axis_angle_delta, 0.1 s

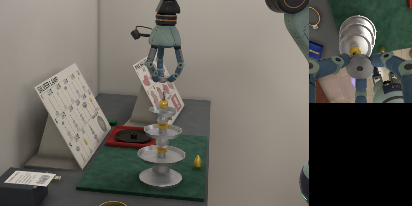R 530 148 327, 2 0 -100, -66 -75 -1, 32, tips 0 -25 145, 20 13 145, -20 13 145. Base. Camera 406 1402 601, 11 -96 -27, -99 -12 4

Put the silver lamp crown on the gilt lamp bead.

position: -1.0 1.2 0.1; rotation: 0.53 0.85 0.01 0.3; gripper: 1.7; thumb: 0.0 3.0 -1.7; index: -3.5 -2.3 -2.8; middle: 3.6 -2.1 -2.8
base: 0.0 0.0 0.0
